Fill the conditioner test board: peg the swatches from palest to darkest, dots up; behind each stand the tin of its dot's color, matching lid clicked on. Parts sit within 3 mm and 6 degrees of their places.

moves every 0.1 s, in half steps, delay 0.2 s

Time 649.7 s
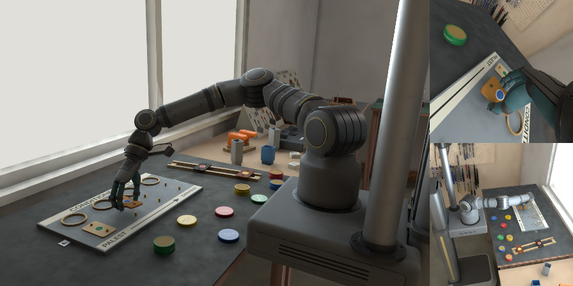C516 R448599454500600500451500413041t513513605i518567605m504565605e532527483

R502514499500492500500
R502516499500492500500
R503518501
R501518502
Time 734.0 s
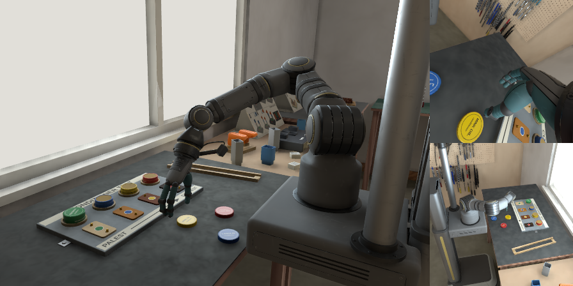C516 R486592436500600500454500411063t513502604i518577605m503577605e561519491

R615518486499462498500
R593534489499468498500
R570544493499476498500
R542544496499484498500
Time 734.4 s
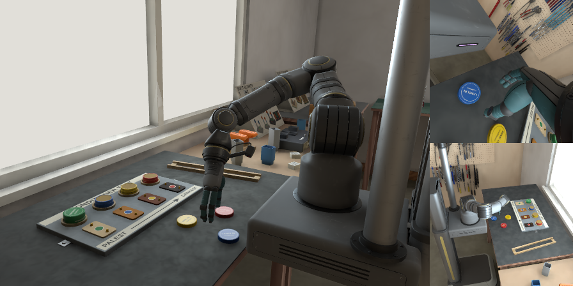C516 R506594434500600500475500403063t513502604i518577605m503577605e575518490

R521536499
R507522500
hold
hold
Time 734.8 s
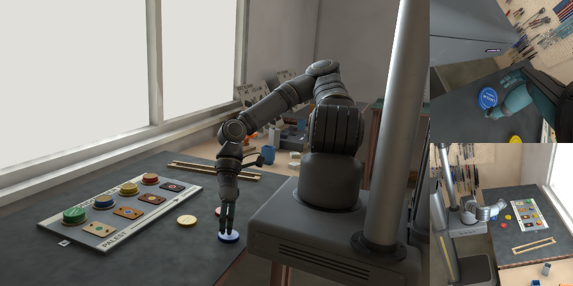C516 R513600433500600500484500401063t513502604i518577605m503577605e578521491

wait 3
R497500499
R496500500
hold
hold
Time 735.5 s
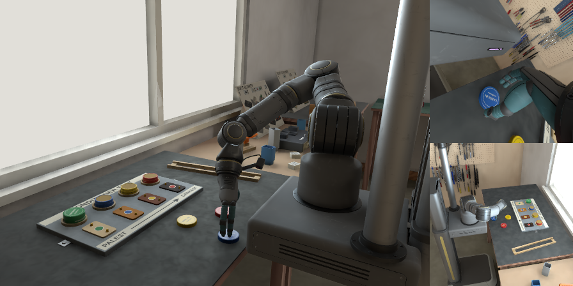C516 R513601433500600500484500401063t513502604i518577605m503577605e578521491

hold
R500504500
R502510499e492490498
R502522499e482486497
R500530500e477488500
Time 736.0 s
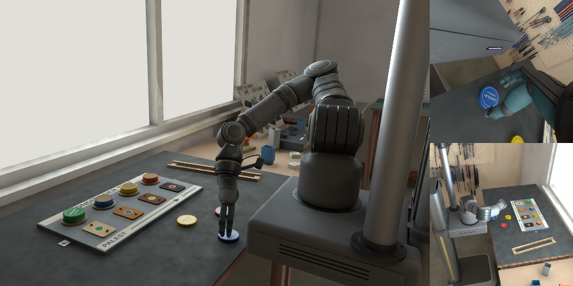C516 R513601433500600500484500401063t513502604i518577605m503577605e577521491

R498530501
R498522501
R500514500
hold
